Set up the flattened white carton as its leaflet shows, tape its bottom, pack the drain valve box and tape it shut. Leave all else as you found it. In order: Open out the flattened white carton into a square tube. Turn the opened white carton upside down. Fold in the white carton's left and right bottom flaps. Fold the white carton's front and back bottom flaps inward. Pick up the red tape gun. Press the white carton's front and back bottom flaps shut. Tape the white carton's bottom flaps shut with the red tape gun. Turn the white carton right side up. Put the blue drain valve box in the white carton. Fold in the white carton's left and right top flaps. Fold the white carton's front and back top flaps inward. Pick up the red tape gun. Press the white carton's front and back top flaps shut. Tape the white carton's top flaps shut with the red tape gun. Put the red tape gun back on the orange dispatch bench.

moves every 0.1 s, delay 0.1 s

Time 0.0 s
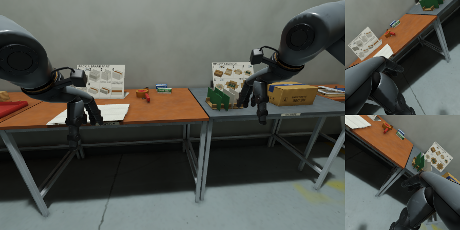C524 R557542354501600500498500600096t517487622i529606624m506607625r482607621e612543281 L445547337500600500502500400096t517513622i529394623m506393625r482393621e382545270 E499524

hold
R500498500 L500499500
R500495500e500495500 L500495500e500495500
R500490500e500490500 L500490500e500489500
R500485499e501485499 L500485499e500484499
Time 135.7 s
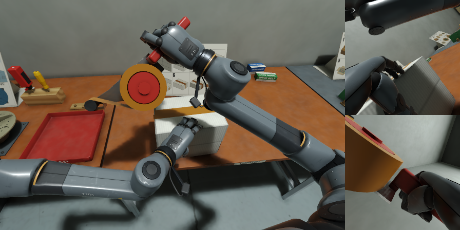C545 R488541357439519577446419477000t530572588i526569619m506532574r488526569e600589292 L515612333533577555460564435088t517506623i528401625m506401624r483401621e402572281 E486546

R527513508489510511500
R528514508488511511500
R528515508488511511500
R529517508488511511500
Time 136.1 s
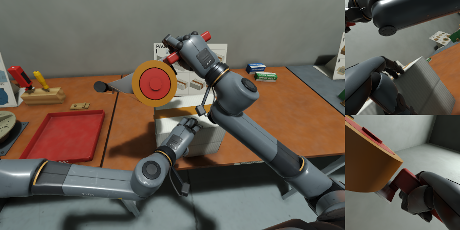C545 R501546361448522583459409499000t529572588i526569619m506532574r488526569e597602279 L515612333533577555460564435088t517506623i528401625m506401624r483401621e402572281 E486546

R530518508488511511500
R530519507488512510500
R531520506489512510500
R532522506489512510500
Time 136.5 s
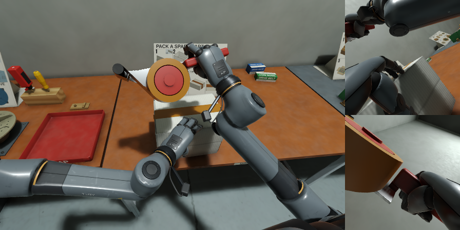C545 R516554364459529587475405519000t529572588i526569619m506532574r488526569e593611266 L515612333533577555460564435088t517506623i528401625m506401624r483401621e402572281 E486546

R530521505489512509500 Li500502500
R518513503493508506500
hold
hold
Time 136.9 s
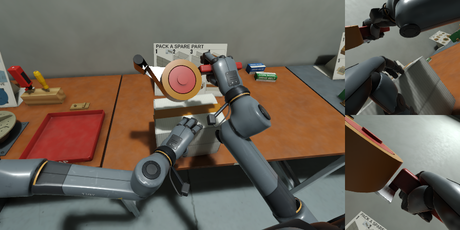C545 R527562366468534588488406532000t529572588i526569619m506532574r488526569e587616255 L515612333533577555460564435088t517506623i528401625m506401624r483401621e402572281 E486546

R499499501498500502500
hold
hold
hold
R499500501499500502500
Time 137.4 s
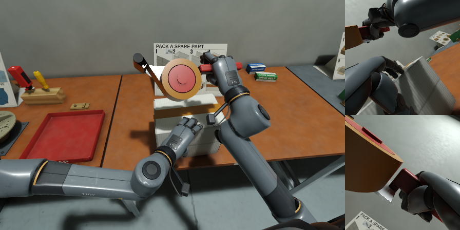C545 R526562366468535588488406533000t529572588i526569619m506532574r488526569e586616255 L515612333533577555460564435088t517506623i528401625m506401624r483401621e402572281 E486546

R508506502496503504500
R523517503492508507500
R533524503490512508500
R536527502489513508500
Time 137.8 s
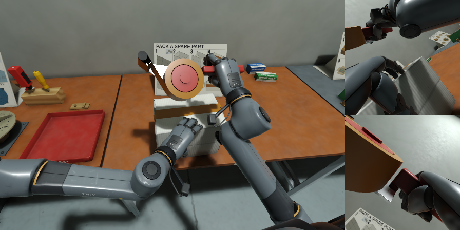C545 R531565367471537588495407537000t529572588i526569619m506532574r488526569e583618251 L515612333533577555460564435088t517506623i528401625m506401624r483401621e402572281 E486546

R536528501489513508500e487504477 L498497502
R537529499489514508500e486503478 L496476504
R537530497488515507500e485503480 L490460510496498505500i500500501
R536529495489515507500e484502482 L481456516497495510500i500499500m500496501
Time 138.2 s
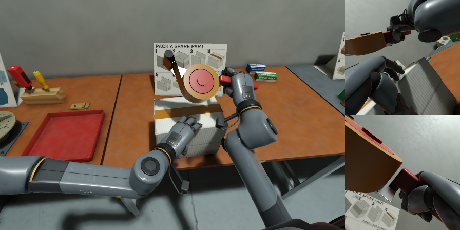C546 R547578367484548586513414550000t529572588i526569619m506532574r488526569e576620240 L514608334532578554460562433081t517506623i528403625m506414625r483401621e401568281 E486546

R536528493490515506500e493499484 L473464521496493514500m500486500
R537529492490515506500e501497486 L468472525495492516500i500499499m500485500
R536530491490515506500e507496487 L465479525493493516500m500490499
R537530490490515505500e508496489 L463483523491495516500i500499500
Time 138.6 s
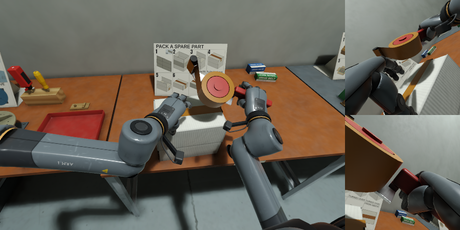C545 R564591364498560580532424557000t529572588i526569619m506532574r488526569e573620233 L502592343512585551456550426086t517506623i528402625m506406625r483401621e398547283 E486546

R537530488490515505500e501498488 L462486520489497515500
R535529486490515505500e502497489 L461491516487499514500m500499500
R535529484491516504500e506495490 L462495513486501512500
R536530483491516503500e502497491 L464499510485503510500
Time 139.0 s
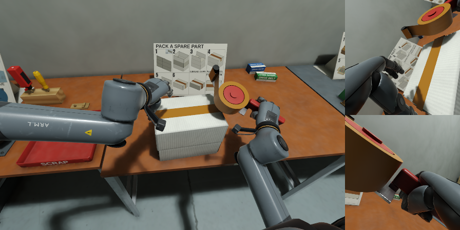C546 R581606359511571570550435558000t529572588i526569619m506532574r488526569e575618228 L485586351490593536451527417088t517506623i528401625m506401624r483401621e396528277 E486546

R537530482491516503500e498499492 L467502507484505508500
R535529480491516503500e503498493 L470506503484507505500
R535529478491516503500e506496494 L473508501485509503500
R535528477491516503500e501498495 L476511498486511501500e496502496
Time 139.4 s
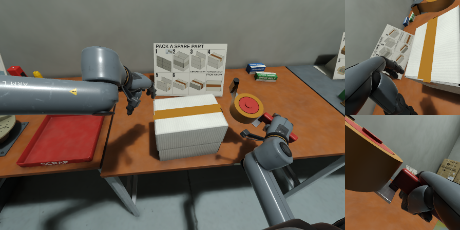C546 R597620351524580555565445552000t529572588i526569619m506532574r488526569e576617224 L470586353481597514443501418089t517506623i528401625m506401625r483401621e396519272 E486546

R534528476491516502500e495501496 L480512497487512498500
R533528474491516501500e500500496 L483513496488513495500
R532527473492516501500e504498496 L486512495489513493500
R532526471492517501500e505497497 L490510494491513491500
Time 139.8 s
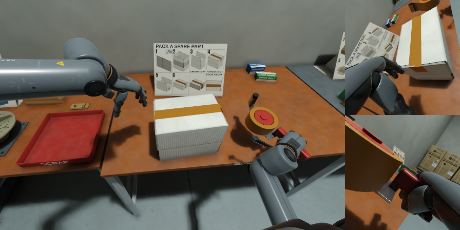C546 R613633340533587537578453542000t529572588i526569619m506532574r488526569e576616223 L461592352486599498428488431089t517506623i528401625m506401625r483401621e393521271 E486546

R531526471492517500500e502499499 L493510494494513489500
R531526470492516500500e498501500 L494512495496513488500
R523519477494512500500e496502500 L495515495497513487500
R510508489498506500500e498501500 L497516496499512485500
